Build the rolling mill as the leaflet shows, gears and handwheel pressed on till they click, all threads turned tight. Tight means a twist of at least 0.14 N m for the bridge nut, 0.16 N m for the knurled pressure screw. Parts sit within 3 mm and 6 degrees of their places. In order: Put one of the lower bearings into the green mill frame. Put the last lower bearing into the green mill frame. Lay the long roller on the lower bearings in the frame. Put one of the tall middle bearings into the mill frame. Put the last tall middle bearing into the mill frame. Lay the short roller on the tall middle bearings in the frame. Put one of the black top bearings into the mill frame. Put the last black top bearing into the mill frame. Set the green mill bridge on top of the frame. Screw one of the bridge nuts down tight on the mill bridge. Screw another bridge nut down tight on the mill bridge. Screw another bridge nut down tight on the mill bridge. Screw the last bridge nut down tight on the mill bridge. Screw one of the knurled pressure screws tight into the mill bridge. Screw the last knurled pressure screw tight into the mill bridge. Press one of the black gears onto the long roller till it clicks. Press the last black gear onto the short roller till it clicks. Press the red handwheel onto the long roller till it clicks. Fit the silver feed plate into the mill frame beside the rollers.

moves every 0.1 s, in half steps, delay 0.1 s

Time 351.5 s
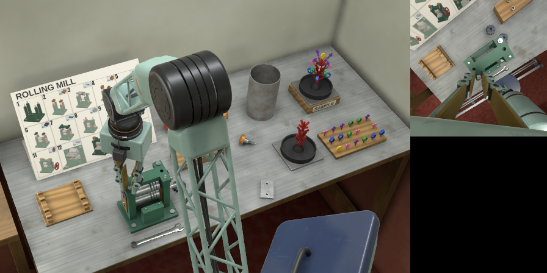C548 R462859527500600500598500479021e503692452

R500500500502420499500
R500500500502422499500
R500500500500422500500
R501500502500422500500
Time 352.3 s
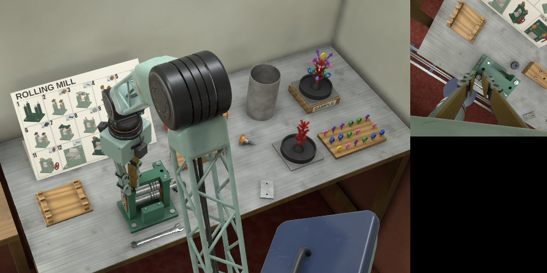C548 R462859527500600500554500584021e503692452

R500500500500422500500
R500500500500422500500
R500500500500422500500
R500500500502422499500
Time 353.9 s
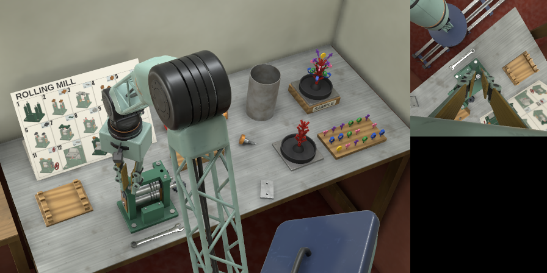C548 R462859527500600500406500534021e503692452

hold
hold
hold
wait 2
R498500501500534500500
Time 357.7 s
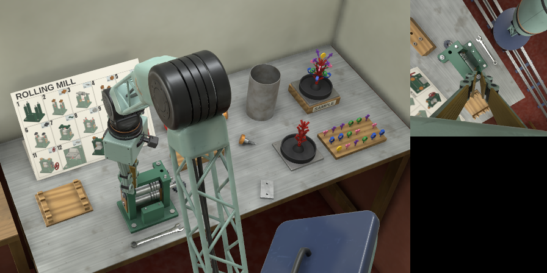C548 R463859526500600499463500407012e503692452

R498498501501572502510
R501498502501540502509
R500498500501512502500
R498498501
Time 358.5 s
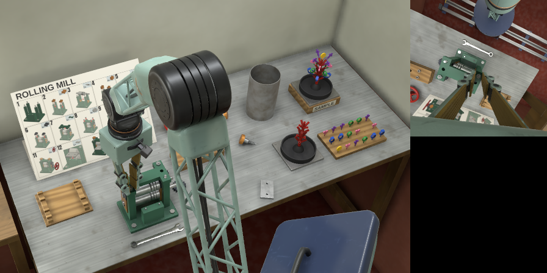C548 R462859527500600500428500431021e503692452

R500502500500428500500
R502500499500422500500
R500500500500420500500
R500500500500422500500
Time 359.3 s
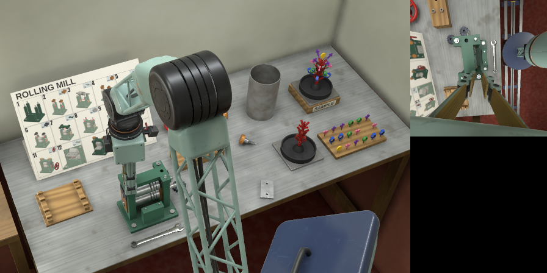C548 R463859526499600500530500405021e503692452

R500500500502422499500
R500500500502422499500
R500500500500422500500
R501500502500422500500
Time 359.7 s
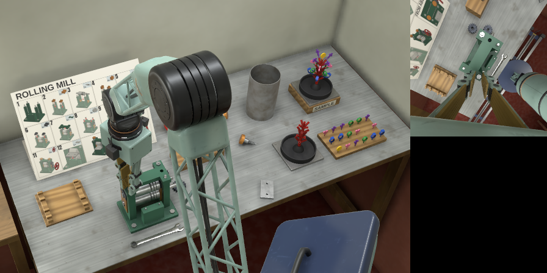C548 R462859526500600500579500439021e503692452

R500500500500422500500
R500500500500422500500
R500500500500422500500
R500500500500422500500
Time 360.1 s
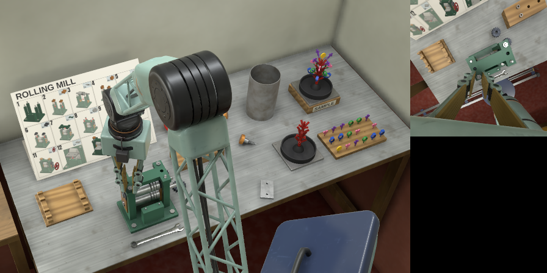C548 R463859527500600500600500494021e503692452

R500500500500422500500
R500500500500422500500
R500500500500422500500
R500500500502422499500
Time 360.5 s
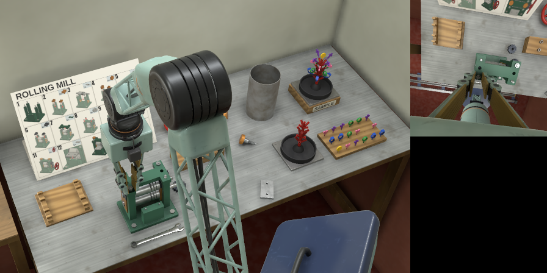C548 R463859527499600500586501552021e503692452

R500500500502422499500
R499500498500422500500
R500500500500422500500
R500500500500422500500
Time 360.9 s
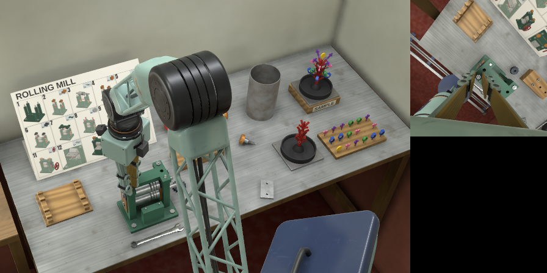C548 R462859526500600500541500591021e503692452

R500500500500422500500
R501500502500422500500
R500500500500422500500
R500500500500422500500
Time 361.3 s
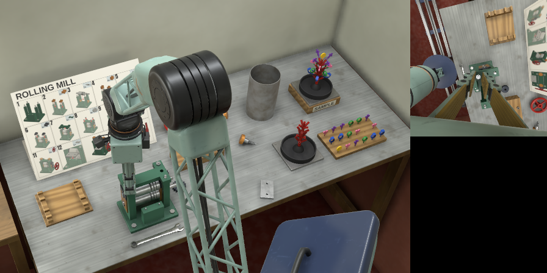C548 R463859527500600500482500598021e503692452

R500500500500422500500
R500500500500422500500
R500500500502420499500
R500500500502420499500
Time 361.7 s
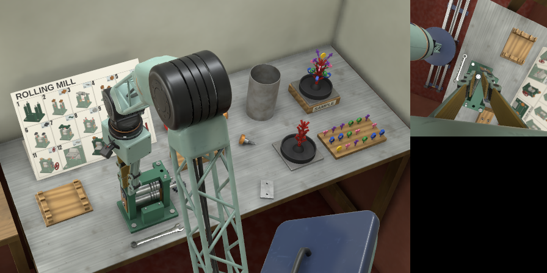C548 R463859527500600500430500571021e503692452

R500500500500438500500
R500500500500470500500
hold
R500500500500500500500
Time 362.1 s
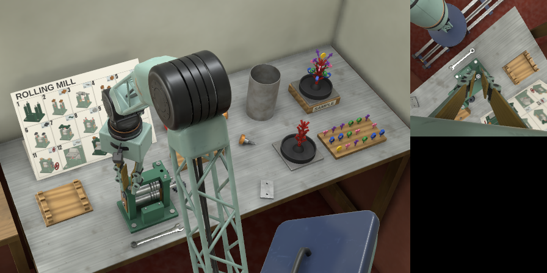C548 R463859527500600500406500534021e503692452

R500500500500500500486
R500500500
hold
hold
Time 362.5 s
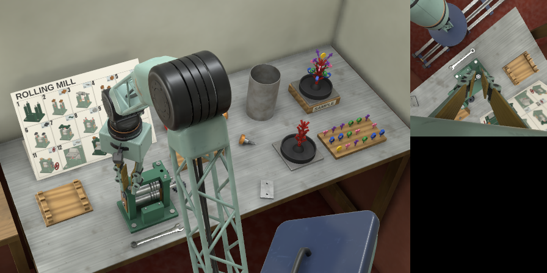C548 R463859526500600500406500534018e503692452

hold
hold
hold
hold
R498500501500536500500
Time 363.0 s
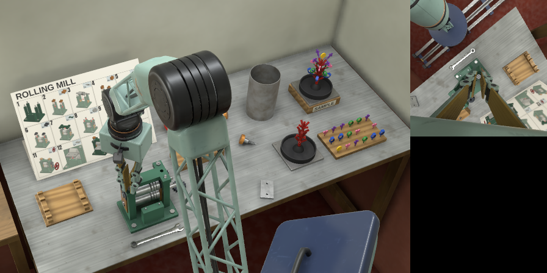C548 R463859526500600500406500534012e503692452

R498500501500570500500
R498500501501580502500
R498500501501582502500
R498500501500582500500
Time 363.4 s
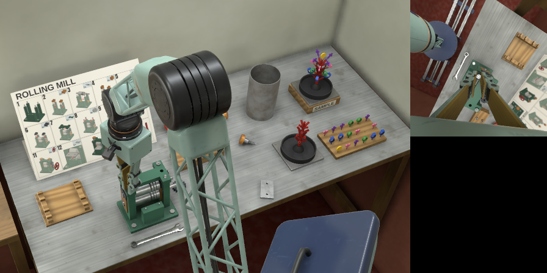C548 R463859526500600500432500574012e503692452

R498500501498582501500
R498500501501582502500
R498500501501582502500
R498500501500582500500
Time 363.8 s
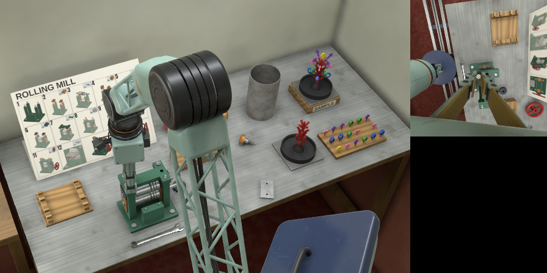C548 R463859526500600500488500599012e503692452

R498500501500582500500
R498500501501582502500
R498500501501582502500
R498500501500582500500
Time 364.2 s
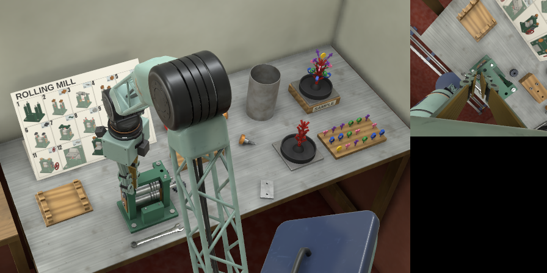C548 R463859526500600500548500588012e503692452

R497500502500582500500
R497498502500582500500
R500498503501582502500
R500498503501582502500
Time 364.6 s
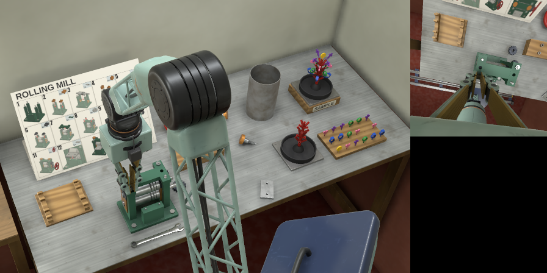C548 R463859526500600500590500544012e503692452

R500498503501582502500
R497498502500582500500
R500498503500582500500
R500498503500582500500
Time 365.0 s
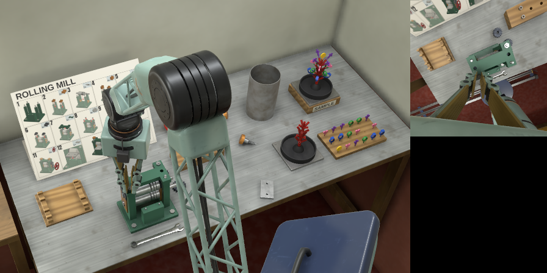C548 R463859526500600500599500483012e503692452

R500498503501582502500
R500498503500582500500
R500498503500582500500
R500498503502582499500
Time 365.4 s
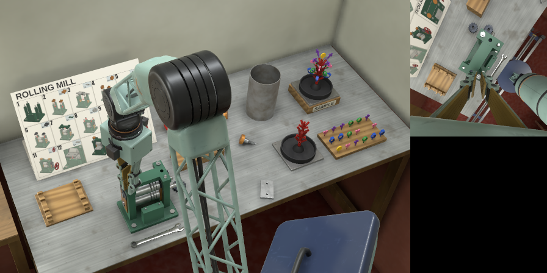C548 R463859526500600499571500429012e503692452

R500498503502582499500
R500498503500582500500
R500498503501582502500
R500498503501582502500
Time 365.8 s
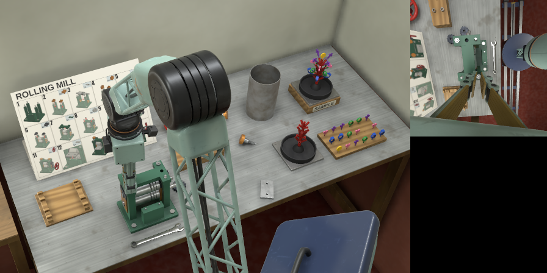C548 R463859526500600499516499401012e503692452

R500498503500582500500
R500498503500582500500
R498498501502582499500
R498498501502582499500
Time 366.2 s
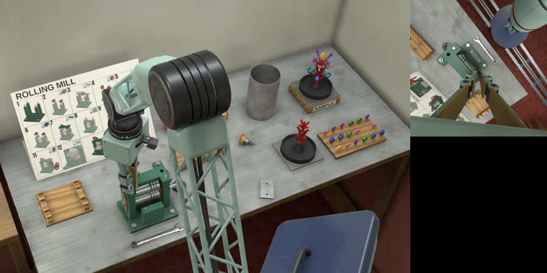C548 R463859526500600500456500410012e503692452

R498498501501570502510
R500498503501540502509
hold
R500500500
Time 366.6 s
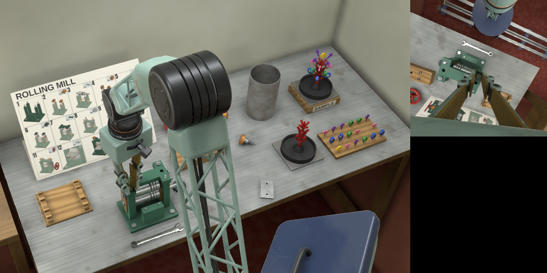C548 R462859527500600500423500436021e503692452

R502500499500496500500
R500502500500482500500
R500502500500462500500
R500500500500442500500
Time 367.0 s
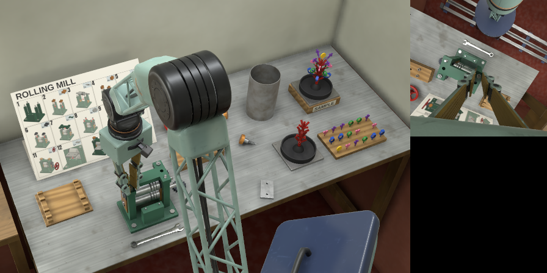C548 R463859527500600500430500428021e503692452

R500500500500428500500
R500500500500422500500
R500500500500422500500
R500500500500422500500
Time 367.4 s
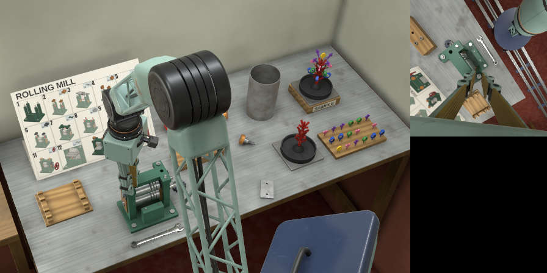C548 R463859527500600500478500402021e503692452

R500500500500422500500
R500500500500422500500
R500500500500422500500
R500500500500420500500
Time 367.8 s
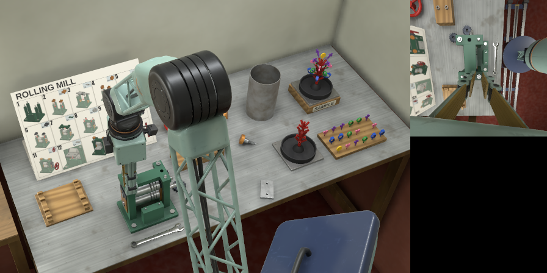C548 R463859527500600500537500407021e503692452

R500500500500420500500
R500500500500422500500
R500500500500422500500
R500500500500422500500
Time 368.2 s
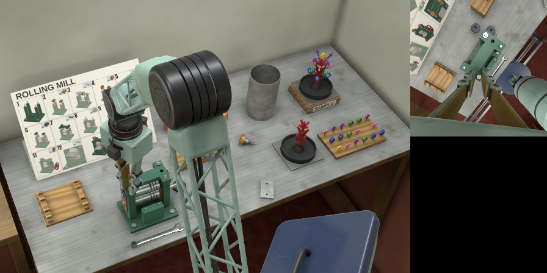C548 R463859527500600500583500445021e503692452

R500500500500422500500
R500500500502422499500
R500500500502422499500
R499500498500422500500
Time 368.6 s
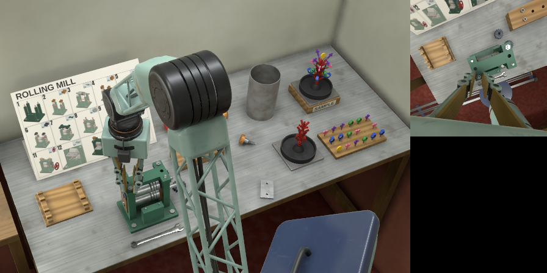C548 R463859527500600500600500502021e503692452

R500500500500422500500
R500500500500422500500
R500500500500422500500
R500500500500422500500
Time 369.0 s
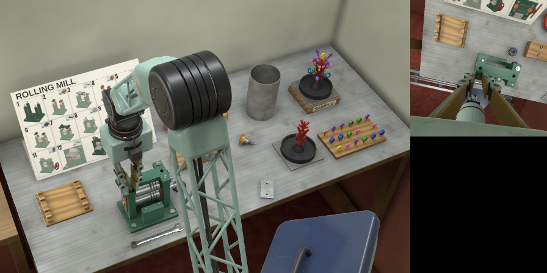C548 R462859527500600500581500558021e503692452

R502500499500422500500
R500500500500422500500
R500500500500422500500
R500500500502422499500
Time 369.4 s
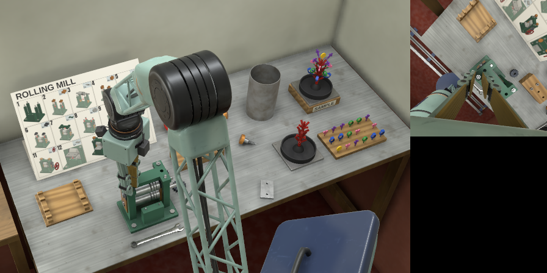C548 R463859527499600500534500594021e503692452

R500500500502422499500
R500500500500422500500
R500500500500422500500
R500500500500422500500
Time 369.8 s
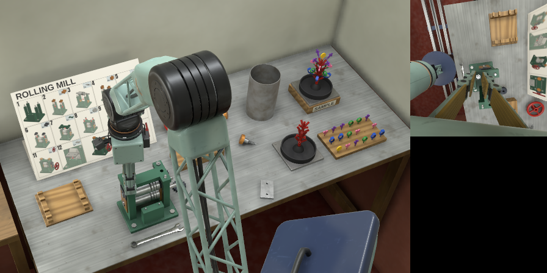C548 R463859527500600500475500597021e503692452

R500500500500422500500
R501500502500422500500
R500500500500422500500
R500500500500422500500
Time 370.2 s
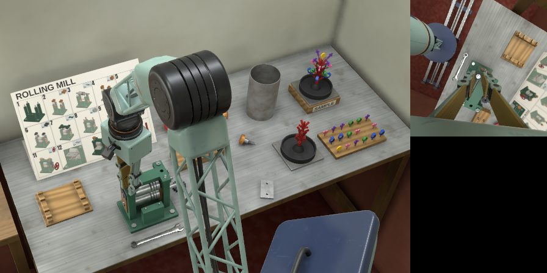C548 R463859527500600500424500566021e503692452

R500500500500436500500
R500500500500468500500
hold
hold
